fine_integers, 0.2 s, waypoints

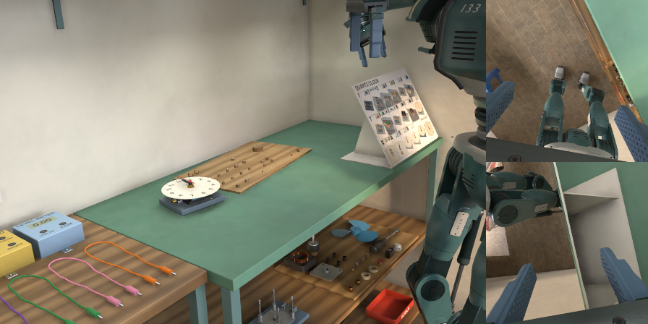R 98 -590 326, -5 55 -83, 60 -65 -46, 70. L 392 140 450, 0 0 -100, 0 -100 0, 110. Base. Camera 751 1162 571, -9 -94 -32, -99 11 -5
9849,-58958,32588,-24260,-8359,-1917,7044,39160,14018,45050,31414,-3,6,11000,0,0,0

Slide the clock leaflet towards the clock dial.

8864,-58112,30278,-24126,-8271,-1828,6344,39193,14043,45033,31411,-4,1,11000,-1,0,1
